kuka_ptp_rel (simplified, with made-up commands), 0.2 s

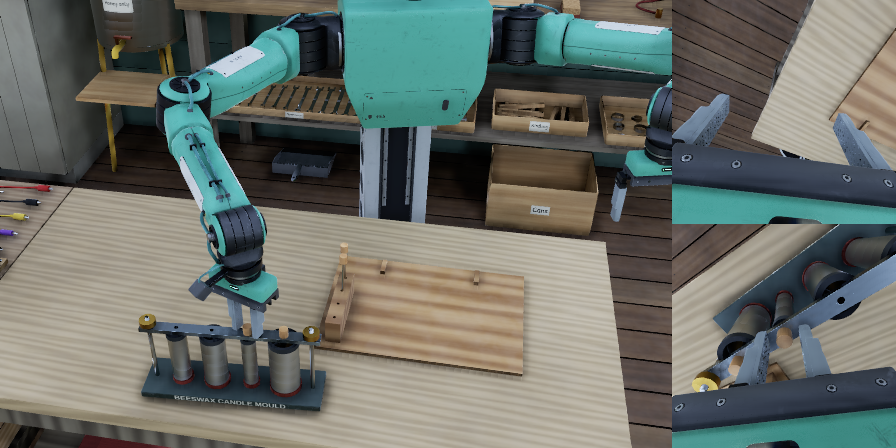R joints 95 40 -102 60 98 -84 55, 745 -384 937, -1 0 -100, -57 -82 0, 32. L joints 101 54 -92 91 97 -97 37, 623 356 1048, 0 0 -100, 0 -100 0, 110. Torso joints 599. Camera 1808 -307 1923, -81 6 -59, 8 100 -1

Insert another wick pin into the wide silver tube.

R: PTP_REL {A1 1.15, A2 0.32, A3 -0.20, A4 1.19, A5 0.36, A6 -0.80, A7 0.56}
